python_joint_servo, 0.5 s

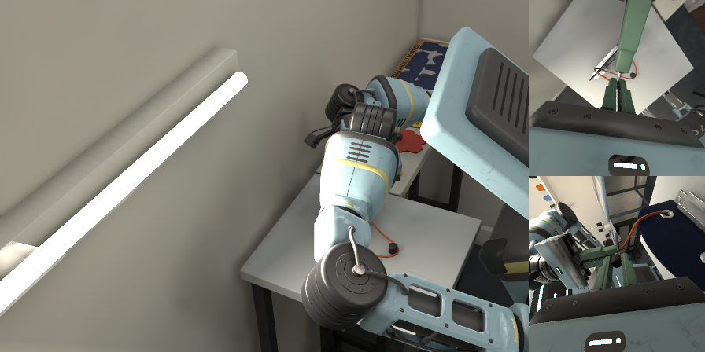R joints 115 25 -67 78 -31 80 -159, 496 4 171, -53 81 -26, 14 -22 -97, 17. L joints 149 27 -86 104 -71 85 -158, 473 39 169, 15 -21 -97, -84 -54 -1, 5. Torso joints 295. Base. Camera 123 891 969, 44 -65 -63, -86 -50 -9
right.servo_j([2.012, 0.444, -1.171, 1.368, -0.549, 1.388, -2.780])
right.gripper.move(0.017)
left.servo_j([2.600, 0.469, -1.503, 1.817, -1.235, 1.485, -2.752])
left.gripper.move(0.005)
torso.move(0.295)
base.move(0.000, 0.000, 0.000)

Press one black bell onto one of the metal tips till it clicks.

right.servo_j([2.006, 0.439, -1.172, 1.384, -0.556, 1.369, -2.775])
right.gripper.move(0.000)
left.servo_j([2.598, 0.457, -1.500, 1.800, -1.237, 1.480, -2.755])
left.gripper.move(0.000)
